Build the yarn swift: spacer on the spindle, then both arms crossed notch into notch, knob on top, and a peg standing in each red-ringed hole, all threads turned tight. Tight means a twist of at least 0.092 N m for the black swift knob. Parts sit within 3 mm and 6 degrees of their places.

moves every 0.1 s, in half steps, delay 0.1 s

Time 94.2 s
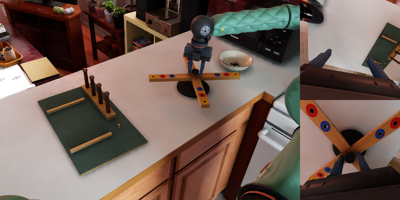C538 R556664506500600500599500487039e682602515 L373605397500600500573500569110e432580288

R502498500500386500500
R502496500500384500500
R504498498500386500500e490512507
R502498500500384502500
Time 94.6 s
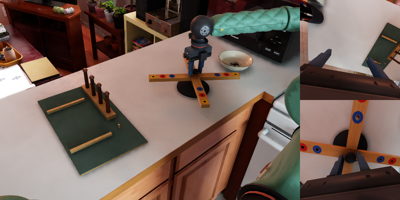C538 R556664506501600500576500564039e682604516 L373605397500600500573500569110e432580288

R502498500500386502500e488508505
R502498500500384500500
R502496498500384500500
R502498498500384500500e488512507
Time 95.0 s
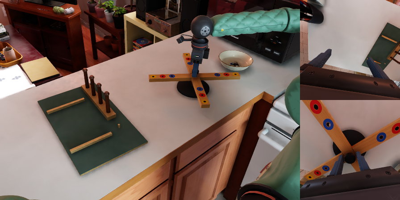C538 R556664506500600500503500600039e682607516 L373605397500600500573500569110e432580288

R502498500500386500500
R502496500500386500500e486506505
R502498498500386500500
R502498498500384500500e486508505
